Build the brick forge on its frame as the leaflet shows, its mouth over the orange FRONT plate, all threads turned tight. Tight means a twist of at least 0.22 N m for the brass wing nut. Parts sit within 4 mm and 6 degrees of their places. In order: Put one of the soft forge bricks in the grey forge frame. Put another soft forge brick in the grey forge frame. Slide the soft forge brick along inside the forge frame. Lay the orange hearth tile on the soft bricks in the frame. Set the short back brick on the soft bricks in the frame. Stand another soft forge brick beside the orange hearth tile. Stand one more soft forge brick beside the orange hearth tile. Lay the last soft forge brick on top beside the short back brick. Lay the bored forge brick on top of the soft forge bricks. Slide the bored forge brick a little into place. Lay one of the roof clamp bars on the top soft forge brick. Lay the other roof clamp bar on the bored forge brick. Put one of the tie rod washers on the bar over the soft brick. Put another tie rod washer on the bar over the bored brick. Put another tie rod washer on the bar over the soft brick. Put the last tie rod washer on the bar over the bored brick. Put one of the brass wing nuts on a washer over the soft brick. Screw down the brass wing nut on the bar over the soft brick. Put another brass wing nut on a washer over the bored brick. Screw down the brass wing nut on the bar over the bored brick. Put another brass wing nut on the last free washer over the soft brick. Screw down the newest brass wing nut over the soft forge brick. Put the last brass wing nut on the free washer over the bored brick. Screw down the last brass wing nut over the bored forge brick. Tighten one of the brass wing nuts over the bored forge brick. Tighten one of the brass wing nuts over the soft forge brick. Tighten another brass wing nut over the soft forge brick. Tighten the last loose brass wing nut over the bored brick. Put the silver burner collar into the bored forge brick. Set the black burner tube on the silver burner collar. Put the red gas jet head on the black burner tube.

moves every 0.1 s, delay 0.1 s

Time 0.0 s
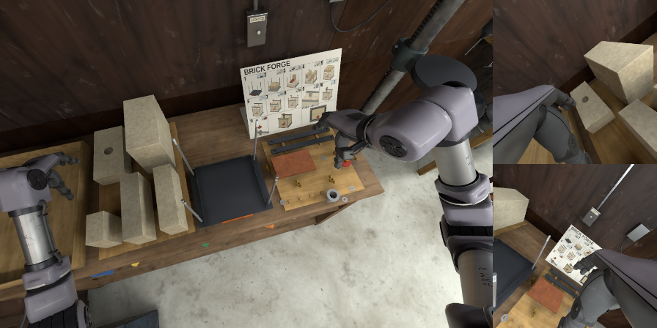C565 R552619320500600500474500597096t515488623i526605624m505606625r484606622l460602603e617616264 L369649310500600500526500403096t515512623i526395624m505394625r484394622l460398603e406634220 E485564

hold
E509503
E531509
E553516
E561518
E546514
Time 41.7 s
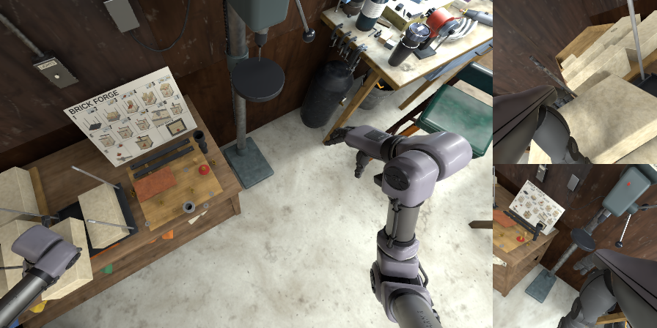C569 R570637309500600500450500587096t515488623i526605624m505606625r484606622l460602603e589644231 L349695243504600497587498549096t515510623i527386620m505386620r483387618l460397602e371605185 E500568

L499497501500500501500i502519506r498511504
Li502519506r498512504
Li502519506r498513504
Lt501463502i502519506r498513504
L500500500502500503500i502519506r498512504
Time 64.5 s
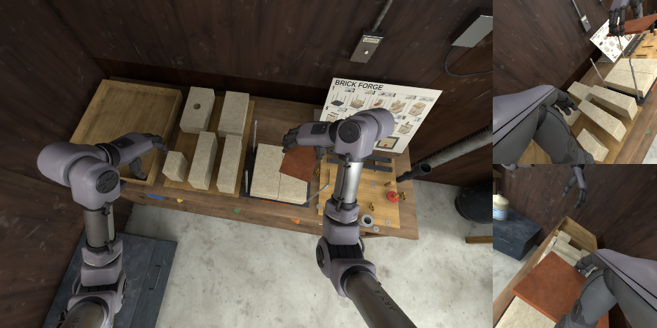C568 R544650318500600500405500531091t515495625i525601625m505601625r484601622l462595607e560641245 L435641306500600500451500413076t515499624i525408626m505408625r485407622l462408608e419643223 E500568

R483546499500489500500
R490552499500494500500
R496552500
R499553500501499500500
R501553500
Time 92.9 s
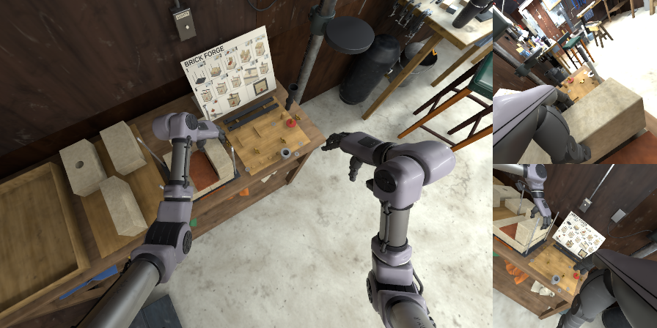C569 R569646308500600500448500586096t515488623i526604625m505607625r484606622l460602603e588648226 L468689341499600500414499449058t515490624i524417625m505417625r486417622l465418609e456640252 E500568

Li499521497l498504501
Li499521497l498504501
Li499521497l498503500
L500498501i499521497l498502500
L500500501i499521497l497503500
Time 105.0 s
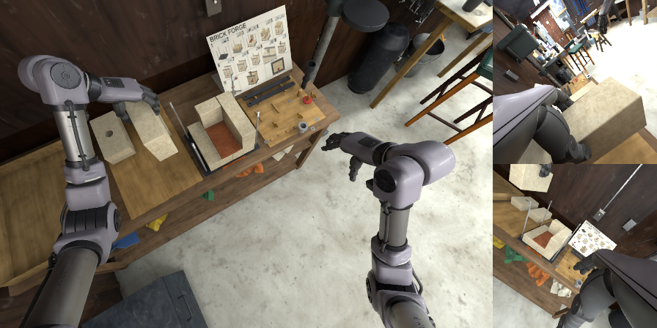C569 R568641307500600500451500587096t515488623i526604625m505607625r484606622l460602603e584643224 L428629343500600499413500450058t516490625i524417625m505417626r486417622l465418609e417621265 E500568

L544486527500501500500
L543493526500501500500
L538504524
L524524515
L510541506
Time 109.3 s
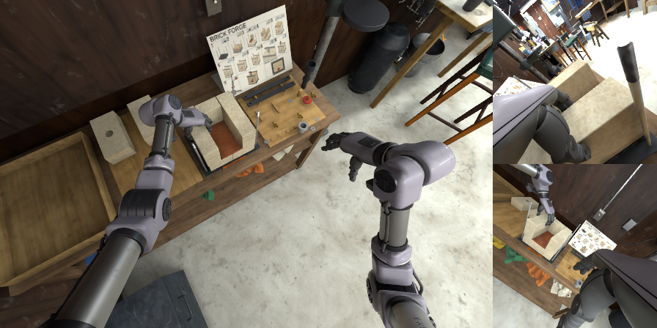C569 R568641307500600500451500587096t515488623i526604625m505607625r484606622l460602603e585643224 L455687358499600501412500453058t515490625i524417625m505417626r486417622l465418609e443621272 E500568

L500503501i499521497l499503500
L500497501i499521497l499503500
Li499521497l499503500
Li499521497l499504500
Li499521497l499504501
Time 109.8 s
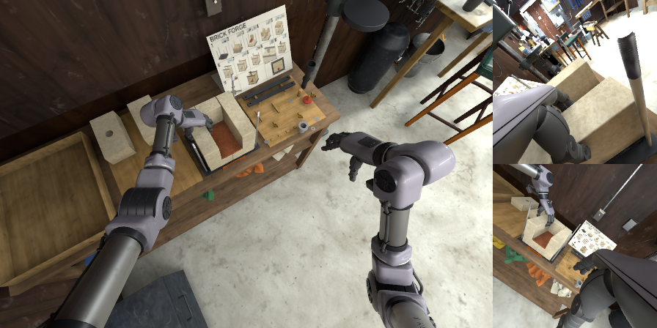C569 R568641307500600500451500587096t515488623i526604625m505607625r484606622l460602603e585643224 L455688358499600501412500453058t515490625i524417625m505417626r486417622l465418609e443620272 E500568

Li499521497r500505499l499504501
Li499521497r500505499l499504501
L500500502t501469494i499517498m500509498r500504499l499503500
Lt500488499i500506500m500504500r500501500l500501500
L500500501t500501500i500499500m500499500r500499500l500499500
hold
Li500499500m500499500r500499500l500499500
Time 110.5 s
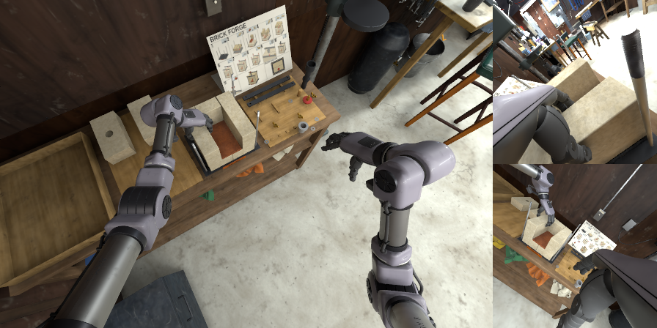C569 R568641307500600500451500587096t515488623i526604625m505607625r484606622l460602603e585643224 L455688359499600501412500453061t516492625i524416626m505416626r486416622l464417609e443620272 E500568

L499499500t500499500i500499500m500499500r500498500l500498500
L499497500t500501500i500497500m500497500r500497500l499497500
L498485498t500506500i501493500m500494500r499494500l499497500
L495472495t499509500i501491500m500491500r499491500l499496500
L483467488500499500500t500509500i501490500m500490500r499489500l499494499
L471469481500499501500t500502500i500497500m500496500r500496500l500498500
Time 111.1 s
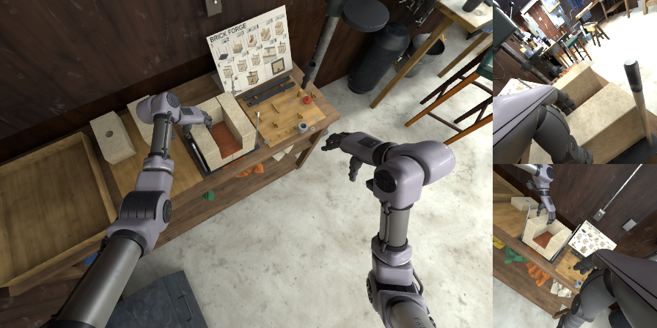C569 R568641307500600500451500587096t515488623i526604625m505607625r484606622l460602603e585643224 L454683358499600502412500453070t515496625i524410626m505411626r485411622l464413609e443623270 E500568

L461478474499499501500t500502500i500497500m500496500r500496500l499495498
L457490471499499501500t500504500i500495500m500494500r500495500l499493497
L454501468500498502500t500508499i501491499m500491499r499492500l498491496
L455508469t500509498i501490497m500489498r499490499l498492496
L461521473500499501500t500510497i501490496m500489497r499489497l498492495
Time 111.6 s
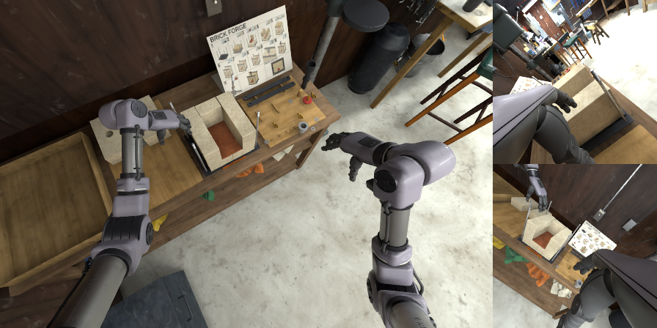C569 R568641307499600500451500587096t515488623i526604625m505607625r484606622l460602603e585643224 L434672345496600503413498451092t515506625i526398625m505399626r484399622l461403606e428633256 E500568

L469534479500499501500t500511495i501490494m500489495r499489495
L480545486t500512494i501489493m500489493r499492495l498490493
L490549493t500512494i501489492m500489492r499493495l497487490
L496544497t500512494i501488492m500489492r499492494l497489491
L499532499t500508494i501492494r499492494
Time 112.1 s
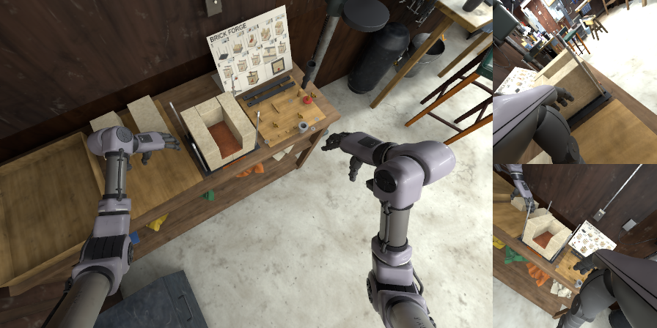C569 R568641307500600500451500587096t515488623i526604625m505607625r484606622l460602603e585643224 L419691335495600503414497449096t515522618i527383617m505382618r483385616l459392600e418636247 E500568

L500517500i500497498m500497498r499493495
L501505500i500501500r500497498
hold
hold
hold
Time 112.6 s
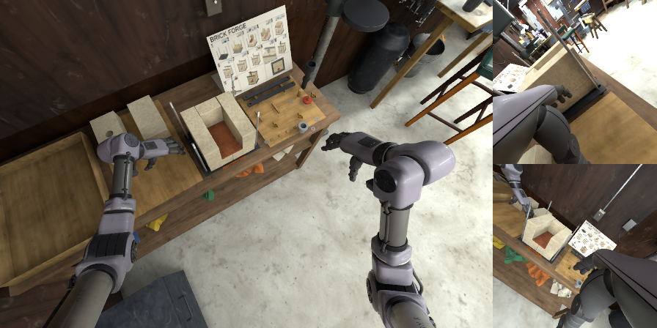C569 R568641307500600500451500587096t515488623i526604625m505607625r484606622l460602603e585643224 L419700335495600503414497449096t515531612i528377612m505375613r482376610l458388596e420636248 E500568

B505503500
B514508500
Ll499497497 B524514500
B534520500
B543526500
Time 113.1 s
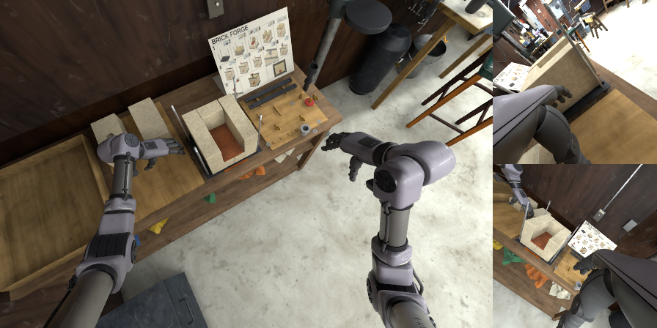C569 R564643309500600500450500586096t515488623i526604625m505607625r484606622l460602603e582645226 L414702334495600503415497448096t515530612i528377612m505375613r482376610l458388596e417638248 E500568

B549529500
B553532500
B555532500
B554532500
B551530500
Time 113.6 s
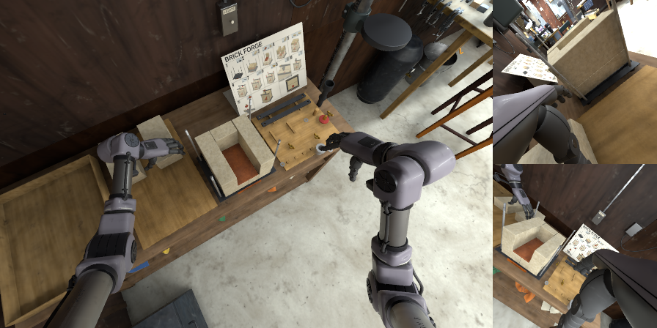C568 R566646314500600500449500586096t515488623i526604625m505607625r484606622l460602603e584648231 L416705339495600503415497448096t515530612i528377612m505375613r482376610l458388596e419641252 E500568

Ll499497497 B548528500
B542525500
B534520500
B524514500
B513508500
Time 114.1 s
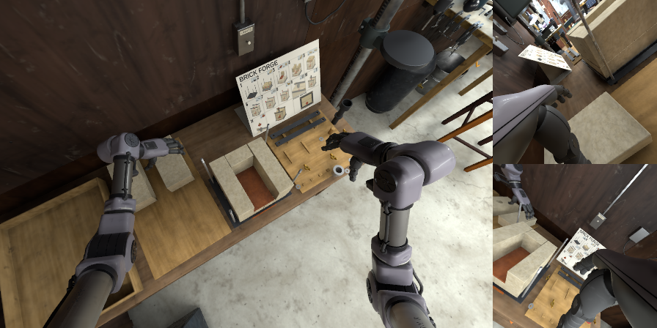C568 R566641313500600500449500586096t515488623i526604625m505607625r484606622l460602603e584643230 L416700338495600503415497448096t515530612i528377612m505375613r482376610l458388596e419637251 E500568

hold
hold
hold
Ll499497497
hold
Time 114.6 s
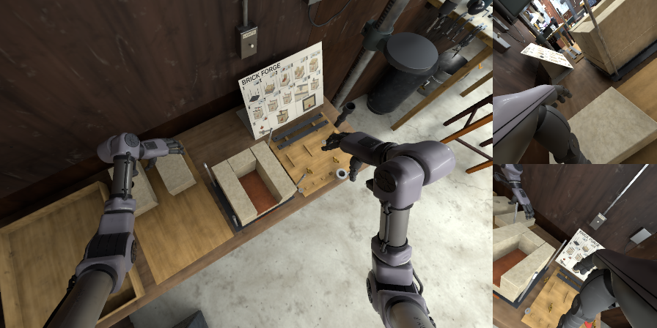C569 R568644309500600500450500586096t515488623i526604625m505607625r484606622l460602603e587645227 L419703335495600503415497448096t515530612i528377612m505375613r482376610l458388596e421639248 E500568

hold
L499511500
L498522499t500500502i500500501m500502502r500501501
L499524499t500497504i500501501m500502501r500503503
L499522500t500494505i500503502m500502501
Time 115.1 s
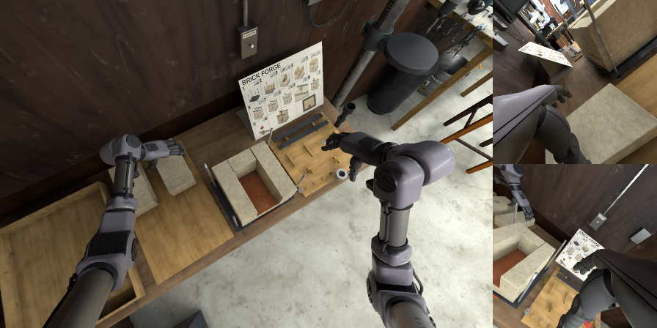C569 R568644309500600500450500586096t515488623i526604625m505607625r484606622l460602603e587645227 L418706335495600503415497448096t515530612i528377612m505375613r482376610l458388596e422638249 E500568

L499520500t500500501i500502501m500502501r500501501
L500518500t500498501m500501500r500501500
L500511500t500492504i500505502m500503501
Lt500501500i500500501m500501501
Lt500499500i500500501m500499500
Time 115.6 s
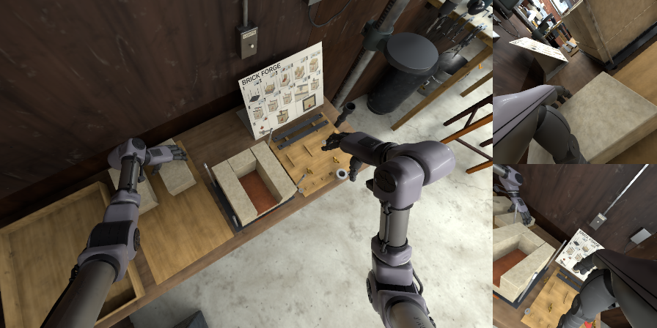C569 R570643310500600500449500586096t515488623i526604625m505607625r484606622l460602603e589645227 L419717334495600503415497447096t515525617i528380614m505379615r482379612l458387596e426634254 E500568

Lt500495503i500503502m500501501r500504503l500501501
Lt500501499i500502501m500502502r500502502l503512508
Lt500498499i499505503m500504503r500504503l503513509
Lt500498500m500504504r500505503l502510506
Lt500497500i500501501m500505503r501505503l501503502
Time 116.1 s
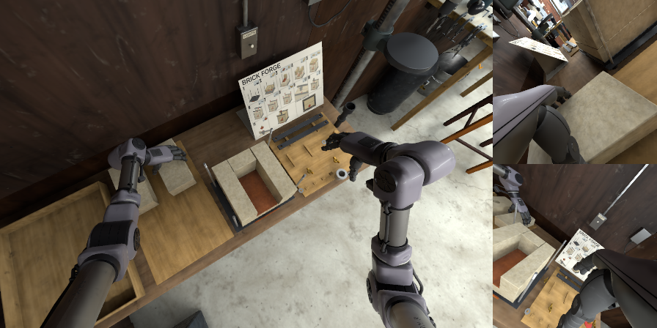C569 R570643310500600500449500586096t515488623i526604625m505607625r484606622l460602603e589645227 L419716334495600503415497447096t515523618i527382616m505381617r483382615l460397602e426634254 E500568

Lt500496503i500498499m500505504r500505503l501503501
Lt500497502m500505504r500499500l501503501
Lt500495503m500501500l501502501
Lt500502498m500500499r500499499l499497499
Lt500500499
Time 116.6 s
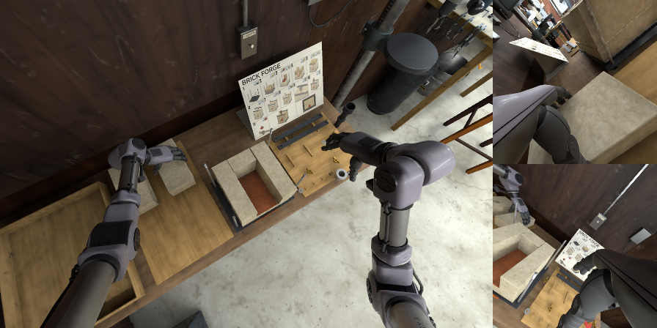C569 R570643310500600500449500586096t515488623i526604625m505607625r484606622l460602603e589645227 L419716334495600503415497447096t515518620i527382616m505385622r483385617l461403605e426635254 E500568

Lt500497502l500499499
Lm500501500l501503501
Lt500495503l500501500
Ll500498499
Lt500484504i500507503m500506501r500502501l498492496
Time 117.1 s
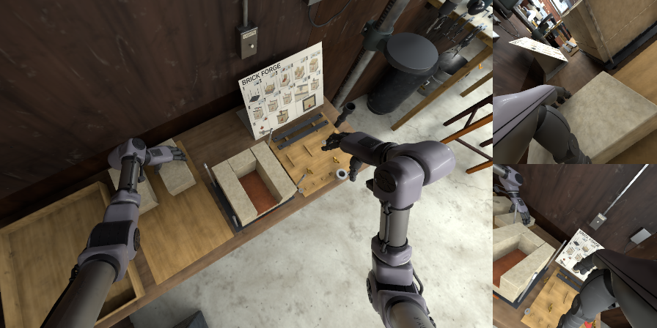C569 R570643310500600500449500586096t515488623i526604625m505607625r484606622l460602603e589645227 L419716334495600503415497447096t515515622i527381616m505384620r483384616l461402605e426634254 E500568

Lt500470505i499514505m500510502r500504502
Lt501459504i499519507m500514503r500506502
Lt501462503i499517506r500507502
Li499517506m500514503r500508503
Li499517506r500507502
Li499517506
